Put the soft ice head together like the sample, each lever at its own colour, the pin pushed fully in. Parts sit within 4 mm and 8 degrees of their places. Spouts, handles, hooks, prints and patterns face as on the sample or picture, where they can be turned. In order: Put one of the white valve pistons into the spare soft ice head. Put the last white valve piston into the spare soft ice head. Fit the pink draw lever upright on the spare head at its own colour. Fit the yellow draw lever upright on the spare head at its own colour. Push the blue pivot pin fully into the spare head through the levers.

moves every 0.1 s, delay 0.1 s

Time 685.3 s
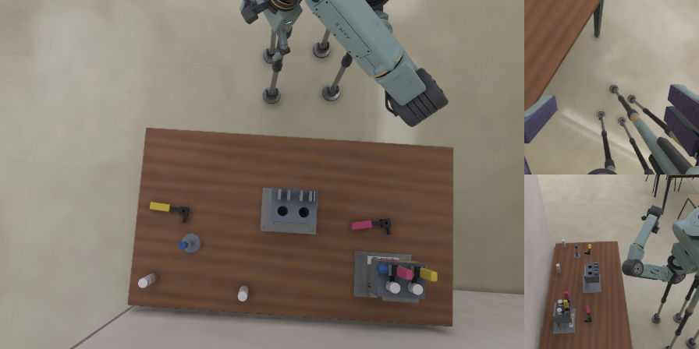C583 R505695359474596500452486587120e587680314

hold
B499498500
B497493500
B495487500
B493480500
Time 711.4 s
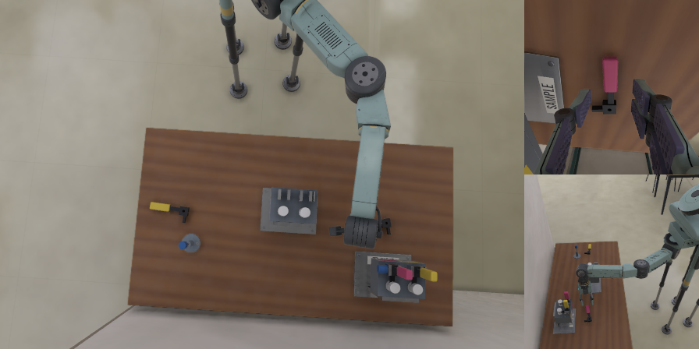C583 R579763245530595503490500599050e567707333

hold
R502511500
R504523500500499500486
R505528500
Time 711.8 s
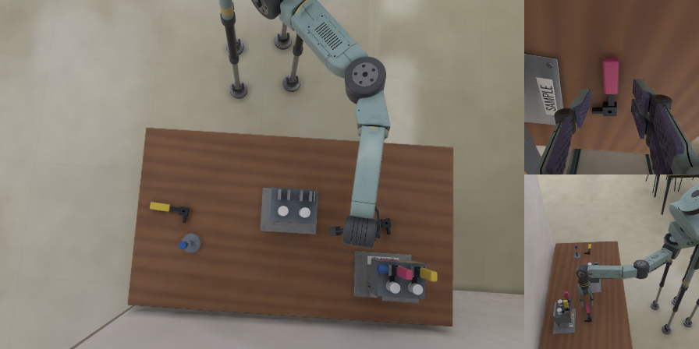C583 R580768245531595503489500599050e568709333

R504524500
R502517500
R502512500
R501506500
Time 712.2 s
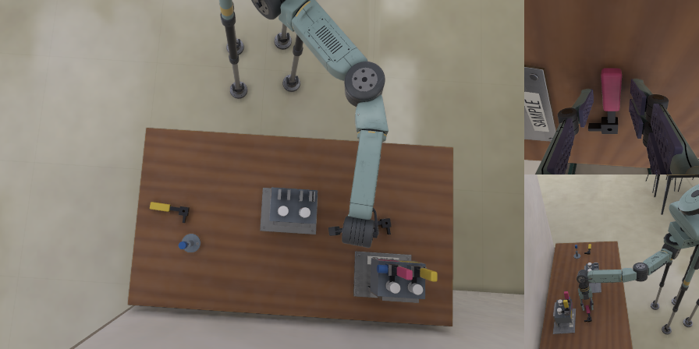C583 R581776245531595504489500599037e569713333

hold
R500499500
R500500500500500500464
R500500500
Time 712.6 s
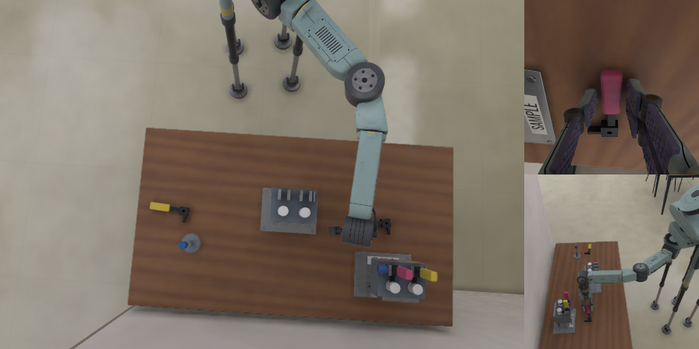C583 R581777245531595504489500599036e569713333

hold
hold
hold
hold
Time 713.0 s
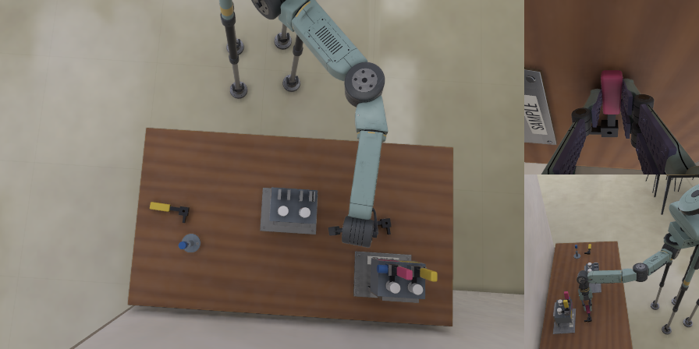C583 R581777245531595504489500599023e569713333

hold
hold
hold
hold
R500490500
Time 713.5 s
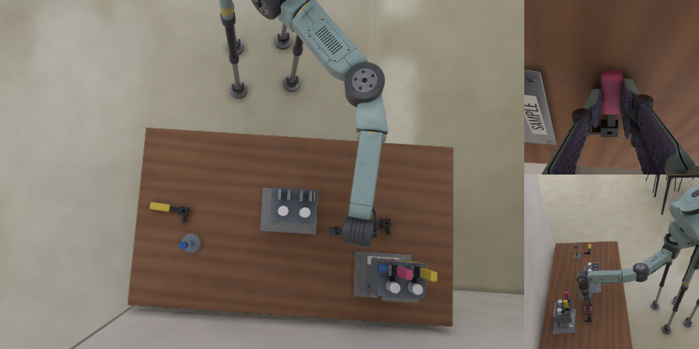C583 R581777245531595504489500599022e569713333

R499481501
R495476506499500502500
R489477512500500505500
R481473519500500513500
